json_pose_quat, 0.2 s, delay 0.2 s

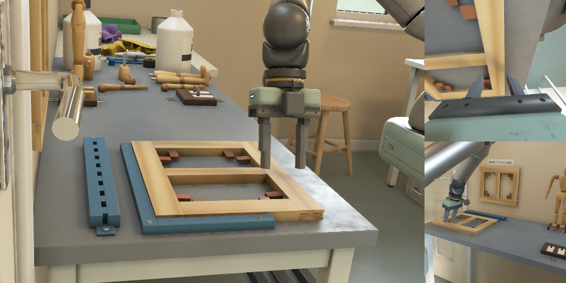R 453 124 828, 1 31 -95, -100 1 -1, 52. Camera 799 856 1121, -27 -91 -32, -96 26 9
{"arm": {"position": [0.453, 0.124, 0.828], "rotation": [0.113, -0.696, 0.701, 0.107], "gripper": 0.052}}

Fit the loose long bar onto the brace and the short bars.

{"arm": {"position": [0.474, 0.081, 0.908], "rotation": [0.126, -0.699, 0.704, 0.017], "gripper": 0.092}}
